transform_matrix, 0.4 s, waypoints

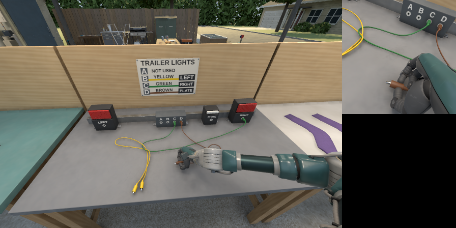R 487 -77 18, -4 41 -91, 99 10 1, 2, tips 17 34 106, 18 57 108, 7 44 64, -10 41 58, -22 41 52. Base. Camera 140 -11 591, 79 -6 -60, -8 -100 0
matrix: -0.097 0.995 -0.035 0.487 0.905 0.103 0.412 -0.077 0.413 0.008 -0.911 0.018; gripper: 0.002; thumb: 0.017 0.034 0.106; index: 0.018 0.057 0.108; middle: 0.007 0.044 0.064; ring: -0.010 0.041 0.058; little: -0.022 0.041 0.052
base: 0.000 0.000 0.000

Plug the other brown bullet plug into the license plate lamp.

matrix: 0.203 0.974 0.099 0.522 0.890 -0.226 0.395 -0.124 0.407 0.007 -0.913 0.056; gripper: 0.000; thumb: 0.018 0.041 0.103; index: 0.020 0.049 0.104; middle: 0.007 0.045 0.064; ring: -0.011 0.042 0.056; little: -0.021 0.041 0.052
base: 0.000 0.000 0.001
